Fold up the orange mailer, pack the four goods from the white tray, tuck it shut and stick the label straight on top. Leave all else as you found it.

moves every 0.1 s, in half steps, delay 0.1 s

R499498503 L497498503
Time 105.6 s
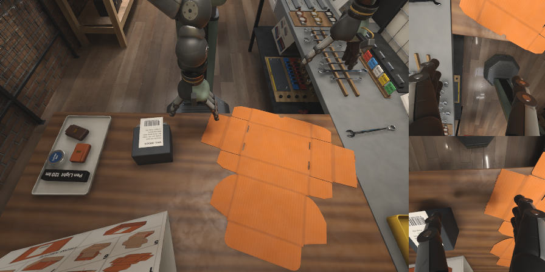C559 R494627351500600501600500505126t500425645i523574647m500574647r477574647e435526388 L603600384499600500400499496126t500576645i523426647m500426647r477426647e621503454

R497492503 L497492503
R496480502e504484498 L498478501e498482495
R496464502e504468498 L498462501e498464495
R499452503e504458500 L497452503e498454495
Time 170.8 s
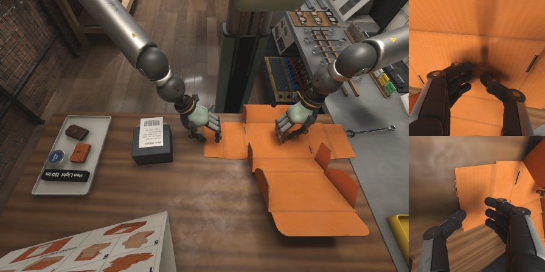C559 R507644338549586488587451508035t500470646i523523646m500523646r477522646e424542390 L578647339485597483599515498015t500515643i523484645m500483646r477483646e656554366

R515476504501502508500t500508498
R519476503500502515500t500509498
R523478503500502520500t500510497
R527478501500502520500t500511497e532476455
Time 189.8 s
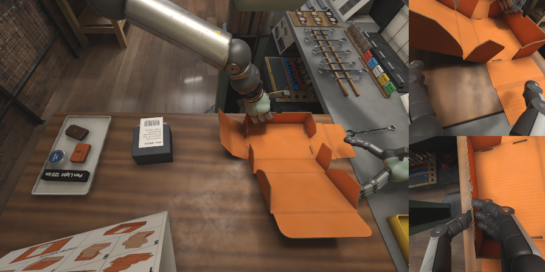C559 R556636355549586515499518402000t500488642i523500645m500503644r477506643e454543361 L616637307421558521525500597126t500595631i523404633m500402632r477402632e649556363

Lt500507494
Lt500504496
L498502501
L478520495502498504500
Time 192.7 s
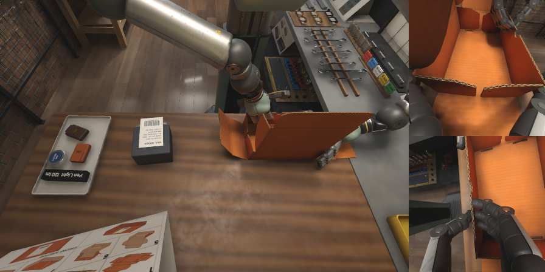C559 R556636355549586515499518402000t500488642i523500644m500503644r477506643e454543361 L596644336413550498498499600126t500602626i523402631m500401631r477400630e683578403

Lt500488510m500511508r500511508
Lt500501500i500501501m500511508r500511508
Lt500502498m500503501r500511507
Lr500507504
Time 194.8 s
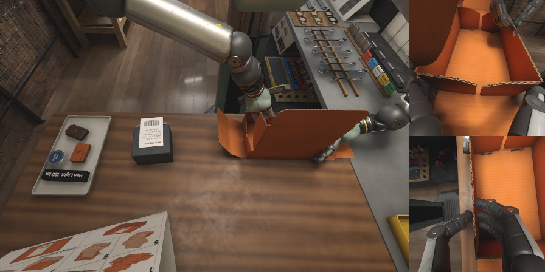C559 R556634355548587507502507400010t500482643i523507645m500510644r477511644e453542361 L596644336413550499499500600126t500592634i523400630m500414639r477418642e683578403

R471446493494472501500t500496502i500510501r500506502e484452509
R473434488477462508500t500500501
R477432488463454519500m500502501r500502501
R489438490453454528500t500502501i500501501 Lt500497503m500506503
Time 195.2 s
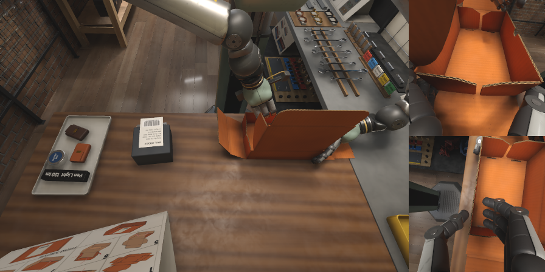C559 R551623353543590507525496403025t500476645i523519646m500519646r477519646e451533363 L596644336414550499499500600126t500592634i523400630m500414639r477418642e683578403

R497450493450458531500t500502500
R501456493447460533500e579420480
R501460493447460533500r500501500e589422484
R497462493449460534500e592430489
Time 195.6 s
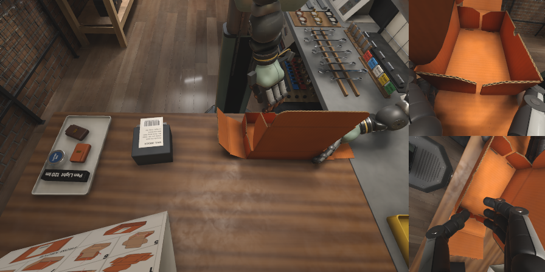C559 R550612350523596482557472423024t500478645i523520647m500520647r477519646e463516359 L596644336413550499499499600126t500593634i523400630m500415640r477418642e683578403

R493464490452460535500e592436496 L496500502
R490468487456458538500e595444501
R489470485458456539500e591450507
R485474481462456541500e599440521
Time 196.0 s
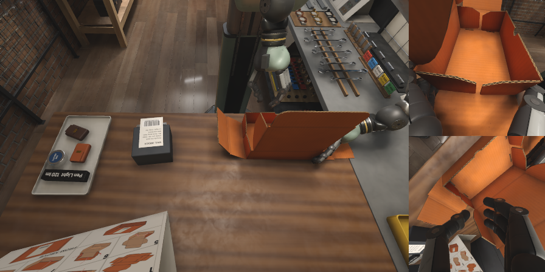C559 R548605347509589454585470457024t500478645i523520647m500520647r477520646e483501359 L596644336413550499499499600126t500593634i523400630m500415640r477418642e683578403

R481478478465456544500e603434533
R482482475470462540500e590448534
R483490477475468533500e564476521
R486506473484480523500e535506500 Lr500504501
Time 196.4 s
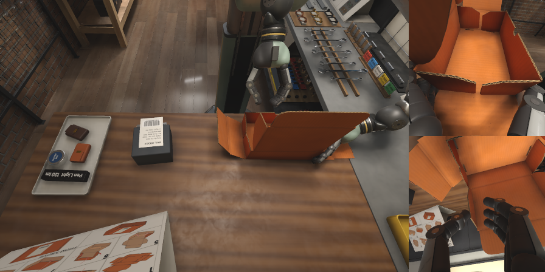C559 R545600341501577437599489489024t500478645i523520647m500520647r477520646e503488365 L596644336413550499499500600126t500593634i523400630m500415640r477418642e683578403

R490520469491490513500e516520486
R495516480495496504500e505520487 Lt500495503i500501501r500505502
R498506495498498501500e499510494 Lt500493504i500502501m500507503r500505503
hold
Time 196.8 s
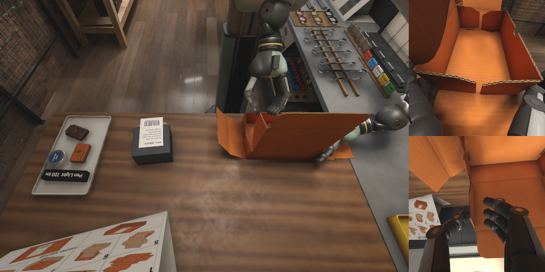C559 R543603335500572430600500500024t500478645i523520647m500520647r477520646e508491364 L596644336414550499499499600126t500593634i523400631m500415640r477419642e683578403

Lt500492505i500502502m500507504r500506503
hold
Lt500491505m500507504r500508503
R497500503
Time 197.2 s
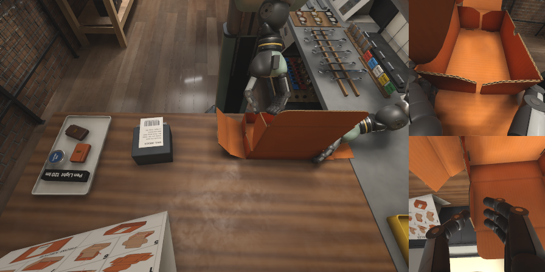C559 R543603335500572430600500500024t500478645i523520647m500520647r477520646e508491364 L596644336414550499498500600126t500592634i523402632m500415640r477419642e683578403

R495500504 Lt500490506i500503502m500508504
Lt500490506m500509504r500508504
Lt500489507i500503502r500509504
hold
